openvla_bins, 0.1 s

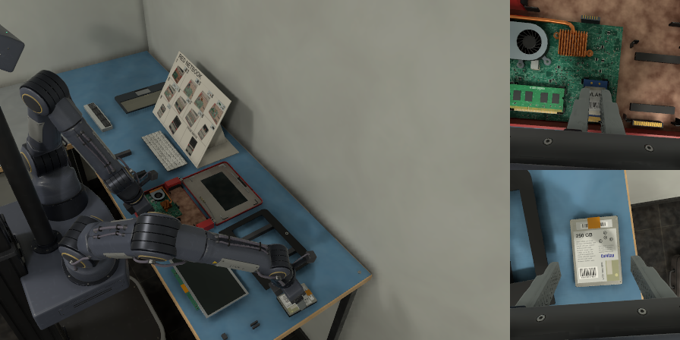R 108 352 1248, 26 57 78, 51 61 -61, 84. L -345 150 1462, 25 54 80, 58 58 -58, 12. Base. Camera 1160, 5 -73 -68

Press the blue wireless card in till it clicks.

128 128 128 128 128 128 194 128 129 130 128 128 128 28 128 128 128
